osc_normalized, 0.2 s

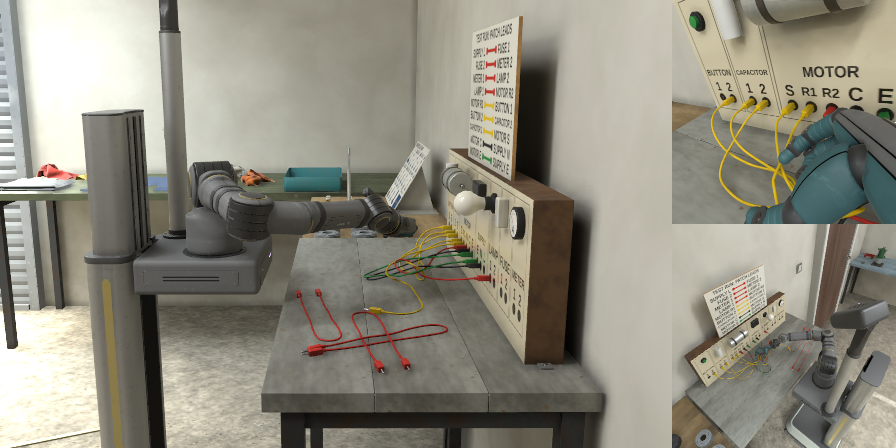R 500 130 116, -19 81 -55, 97 23 0, 29, tips 13 11 104, 13 67 105, 5 36 62. Base. Camera 371 -1556 499, -2 98 -21, 100 1 0

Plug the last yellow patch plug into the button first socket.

[-0.082, -0.051, -0.001, 0.010, 0.006, 0.368, 0.28, 0.000, 0.000, 0.000, 0.000, 0.000, 0.000, 0.000, 0.000, 0.000, 0.000, 0.000, 0.000]
